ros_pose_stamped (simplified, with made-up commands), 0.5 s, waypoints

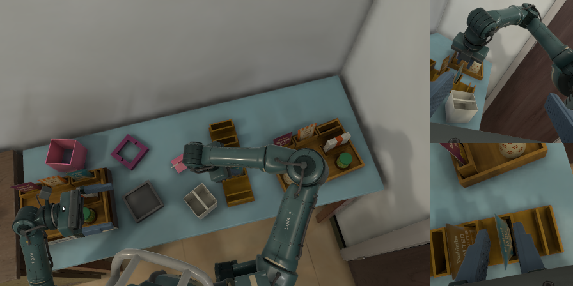R 429 -252 124, -1 -50 -87, -100 0 1, 29. L 356 104 288, -3 -100 -7, -95 1 32, 110. Base. Camera 89 -195 1236, 36 -1 -93, -23 -97 -7
right_pose: {position: {x: 0.4286, y: -0.2519, z: 0.1236}, orientation: {x: 0.684, y: -0.682, z: 0.180, w: 0.185}}
right_gripper: {position: 0.0292}
left_pose: {position: {x: 0.3562, y: 0.1036, z: 0.2884}, orientation: {x: 0.586, y: -0.437, z: 0.389, w: 0.560}}
left_gripper: {position: 0.1100}
base: {forward: 0.0000, left: 0.0000, turn_left: 0.000}

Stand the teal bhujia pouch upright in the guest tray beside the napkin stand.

right_pose: {position: {x: 0.4286, y: -0.2519, z: 0.0776}, orientation: {x: 0.684, y: -0.682, z: 0.182, w: 0.185}}
right_gripper: {position: 0.0202}
left_pose: {position: {x: 0.3561, y: 0.1035, z: 0.2885}, orientation: {x: 0.586, y: -0.437, z: 0.389, w: 0.560}}
base: {forward: -0.0006, left: -0.0001, turn_left: 0.000}
